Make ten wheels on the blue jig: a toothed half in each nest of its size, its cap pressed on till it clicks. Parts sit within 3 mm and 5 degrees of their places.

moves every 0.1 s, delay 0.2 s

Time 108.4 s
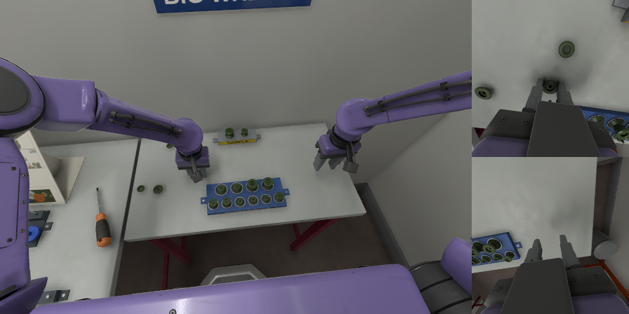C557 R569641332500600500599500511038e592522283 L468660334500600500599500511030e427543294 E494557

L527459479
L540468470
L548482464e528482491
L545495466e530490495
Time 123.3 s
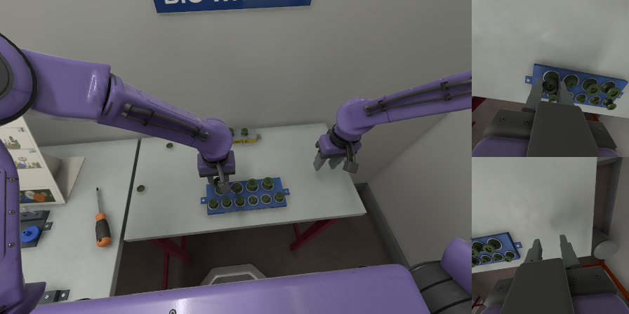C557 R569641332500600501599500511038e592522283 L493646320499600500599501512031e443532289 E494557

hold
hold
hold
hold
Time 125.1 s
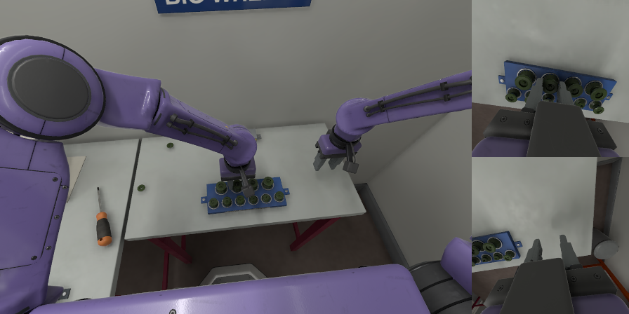C557 R569641332500600501599500511038e593522285 L502653322500600501599500512031e452538293 E494557

L500502500
L500500500
L500500500499500500510
L500500500499500500507
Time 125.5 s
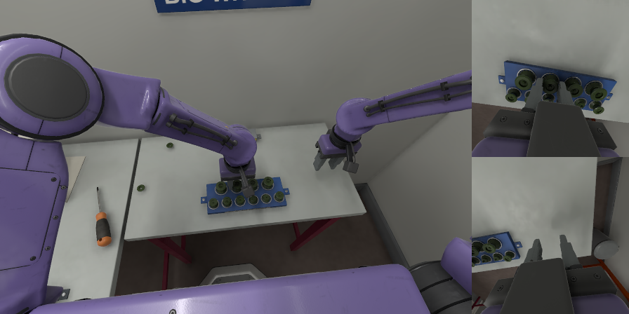C557 R569641332500600501599500511038e592522283 L502652320500600500599500512031e451537291 E494557

hold
L500499499500500500500
L499497500e496499501
L496487502501500500500
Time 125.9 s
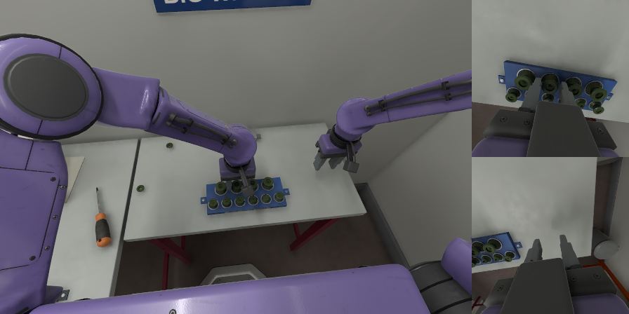C557 R569640332500600501599500511038e592522283 L502652320500600500599500512038e451537291 E494557

L491477506501500500500
L475475518502500500500
L459481529
L445490539e457501502
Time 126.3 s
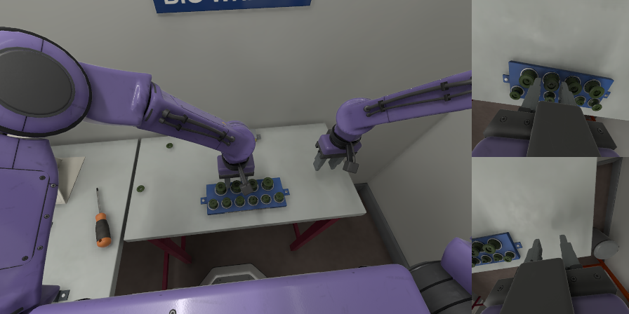C557 R569641332500600500599500511038e592522283 L499647322500600501599500512038e447534290 E494557

L439497542501500500500e455508504
L438500543502500500500e457511504
L437501543e460512503
L438500543502500501500e463514502
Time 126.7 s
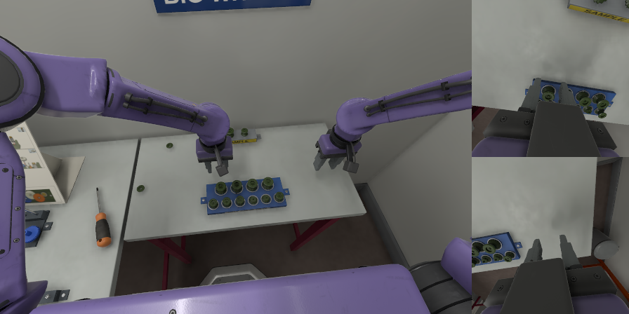C557 R569641332500600500599500511038e593522283 L479645336500600503599499512038e434535290 E494557

L438500543502500501500e465516502
L438501544e468519502
L438502544502500501500e471521502
L439508543
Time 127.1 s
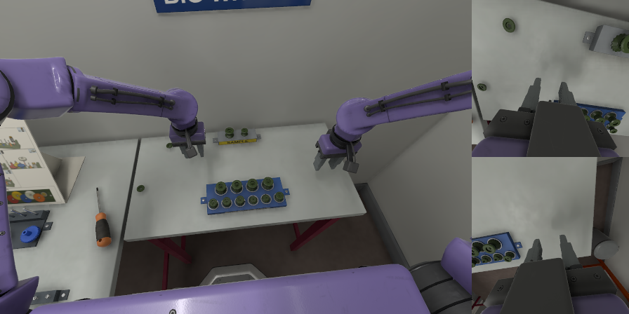C557 R569641332500600501599500511038e592522283 L461645348500600504599500511038e421540291 E494557

L442514540502500500500
L453522532502500500500
L466525523
L482520513
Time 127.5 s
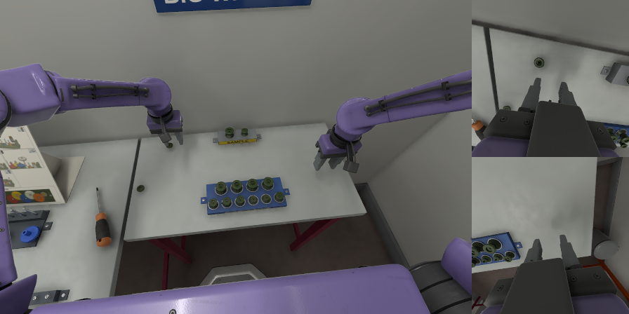C557 R569641332500600501599500511038e592522283 L443648361500600505599499511038e414549293 E494557

hold
hold
hold
hold
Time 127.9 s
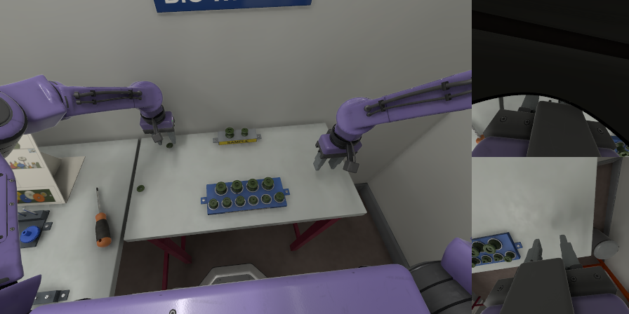C557 R569641332500600500599500511038e592522283 L438653364500600506599500511038e414553294 E494557

L500500500
L500506500
L500516500
L500523500
L500521500
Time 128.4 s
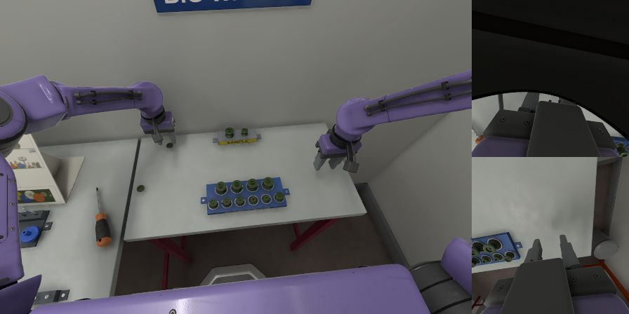C557 R569641332500600500599500511038e592522283 L438654364500600507599500511038e414554294 E494557

L500514500
hold
L500502500
hold
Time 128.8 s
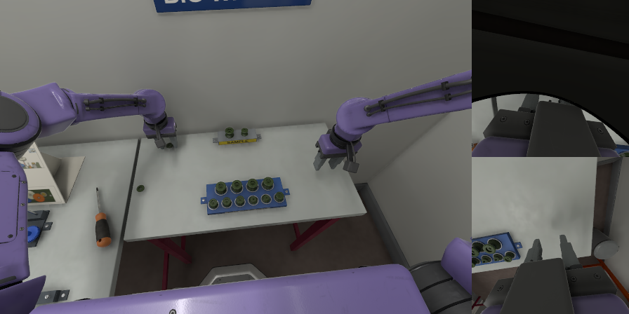C557 R569641332500600500599500511038e592521283 L438660364500600506599500511038e415557295 E494557

L500500500500500500462
hold
hold
hold
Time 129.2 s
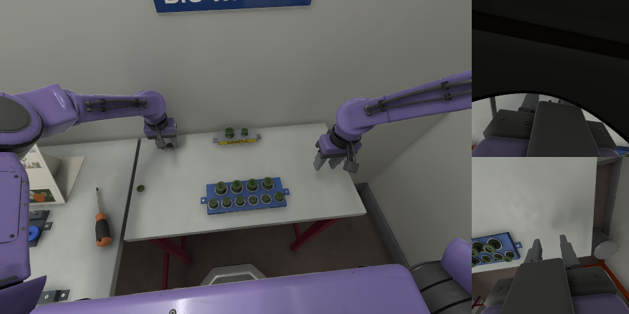C557 R569641332500600500599500511038e592522283 L438660364500600507599500511024e415558296 E494557

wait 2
L501487499
L504474497e496483494
L515460489e497470490
L527457479e500464488
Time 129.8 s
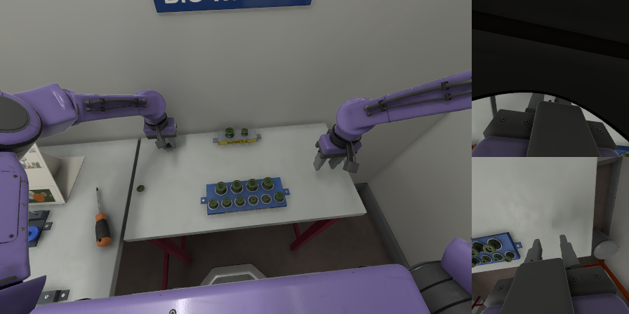C557 R569641332500600500599500511038e593522283 L439656364500600507599500511024e415556295 E494557

L541467469e509463489
L550481463e516468492
L556493459e523474495
L558498458e528478497
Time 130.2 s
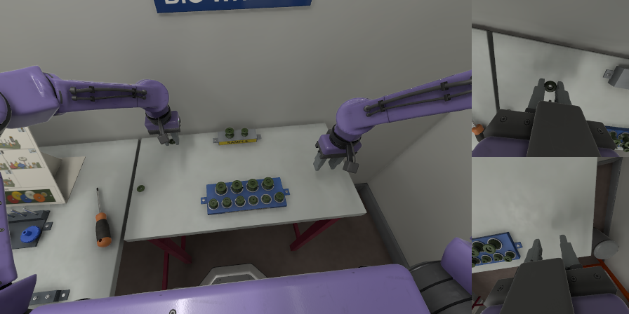C557 R569641332500600500599500511038e592522283 L449646357499600507599500512024e416544292 E494557

L557499458e531480497
L557500457e534481497
L557500457e536483497
L558500457e539485496
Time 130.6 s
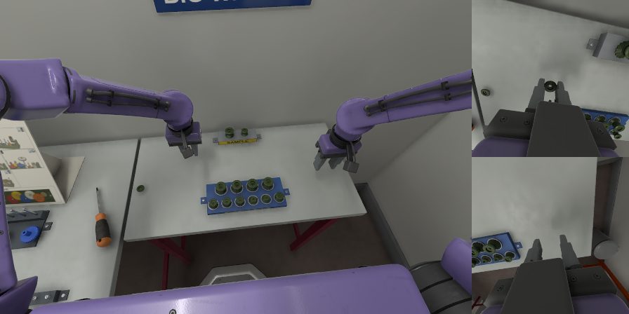C557 R569641332500600500599500511038e592522283 L470646342499600507599500512024e426537290 E494557

L558500458e541487495
L557500458e542489494
L557500457e543491493
L557500457e544493491
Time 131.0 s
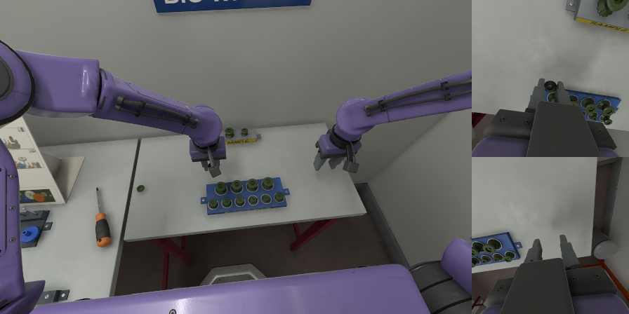C557 R569641332500600500599500511038e592522283 L488646329499600507599500512024e439532289 E494557

L557502457e545496490
L556504459e545500490
L548508464e536506495
L538509472e525510500
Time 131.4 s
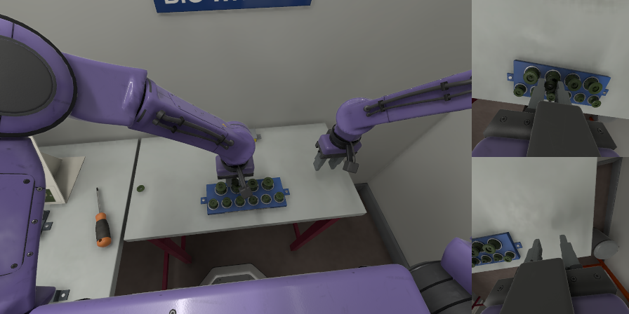C557 R569641332500600500599500511038e592522283 L507646315499600507599500512024e453531286 E494557

L523508483e513509503
hold
hold
hold
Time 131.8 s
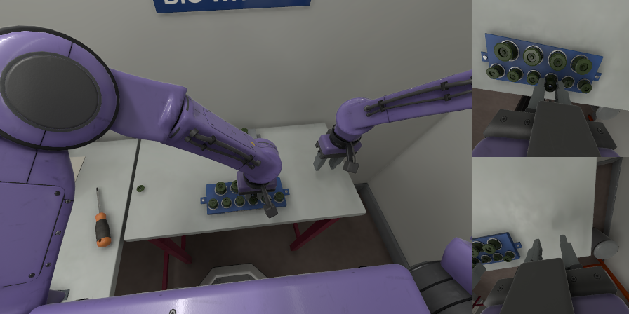C557 R569641332500600500599500511038e592522283 L514649310499600507599500511024e460533286 E494557

hold
L500505500
L500510501e501509505
L500513501e500513508
L500513501e498514509
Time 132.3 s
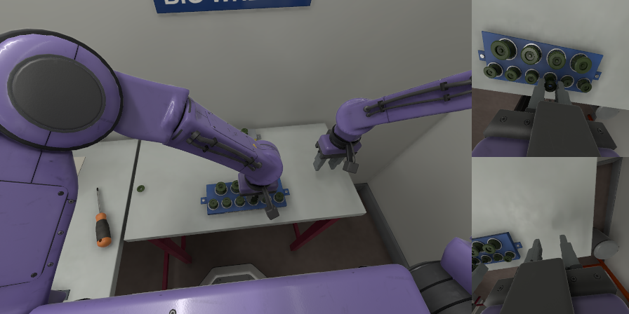C557 R569641332500600501599500511038e592522283 L514650310500600507599500511024e460534287 E494557

L500512500e498513509
L500513500e499513508
L500512500e499513508
L500515500e500514508
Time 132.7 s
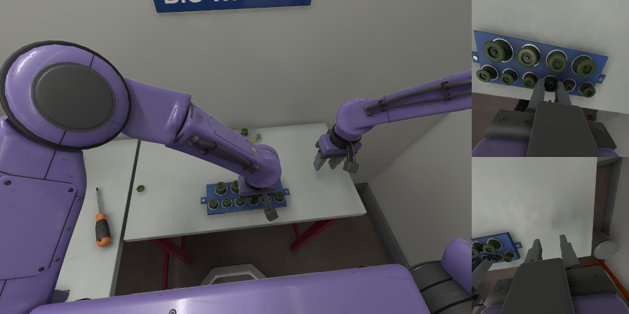C557 R569641332500600501599500511038e593522283 L515653310500600507599500512024e459538290 E494557

L500515500e501513507
hold
L500515500499500500500
hold
